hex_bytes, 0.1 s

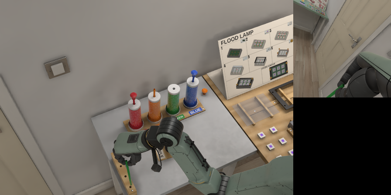R -95 1082 560, -8 100 2, -96 -8 26, 0, tips 19 45 149, 22 67 151, 8 53 82, -13 48 73. Camera 1339, -2 79 61, 100 2 0

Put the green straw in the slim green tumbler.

74E8597A5800800800FEE800800800800800800800800800800800800
